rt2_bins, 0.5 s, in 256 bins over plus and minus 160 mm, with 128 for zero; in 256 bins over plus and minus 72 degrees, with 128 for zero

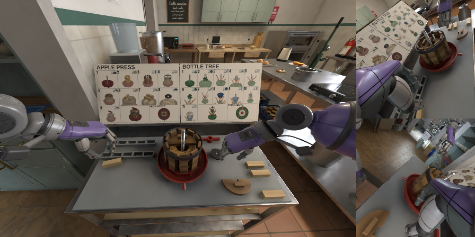R 347 -261 135, 12 -2 -99, 19 98 0, 30, tips 15 15 124, 15 78 125, 6 43 74, -10 41 66. L 417 167 198, 0 -1 -100, -57 82 0, 22, tips 15 -28 125, 24 -65 125, 7 -66 125, -10 -40 66. Base. Head -12 38. Camera 137 -18 518, 77 -16 -61, -21 -98 0

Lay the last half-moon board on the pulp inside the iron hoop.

0 83 110 77 122 100 127 174 128 128 128 128 128 128 128 128 128 128 128 128 128 128 128 128 128 128 196 128 128 128 128 128 128 128 128 128 128 128 128 128 128 128 128 128
